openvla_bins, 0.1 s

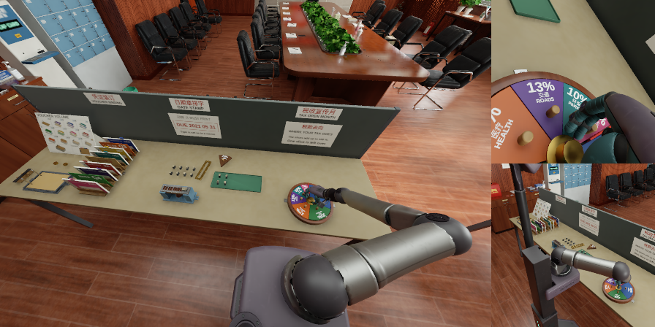R 391 216 986, 1 64 77, -51 -65 56, 38, tips 15 21 124, 23 74 126, 6 73 126, -10 40 66, -21 39 60. Base. Head 8 51. Camera 1756, 0 -63 -78

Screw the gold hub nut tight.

128 129 128 128 103 96 100 128 128 128 128 128 128 128 128 128 128 128 128 128 128 128 128 128 128 128 128
